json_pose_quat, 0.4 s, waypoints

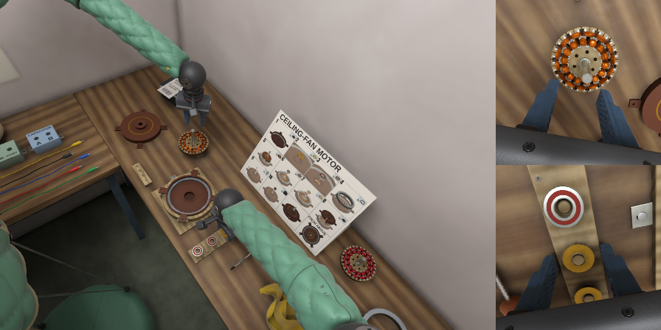R 622 -131 848, 0 0 -100, 2 100 0, 49. L 753 235 982, 0 0 -100, -69 72 0, 43. Base. Camera 365 -404 1801, 42 38 -82, 77 -63 10
{"right": {"position": [0.622, -0.131, 0.848], "rotation": [0.002, -0.008, -1.000, 0.000], "gripper": 0.049}, "left": {"position": [0.753, 0.235, 0.982], "rotation": [0.001, -0.372, 0.928, 0.000], "gripper": 0.043}, "base": [0.000, 0.000, 0.000]}

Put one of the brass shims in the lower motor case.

{"right": {"gripper": 0.027}}
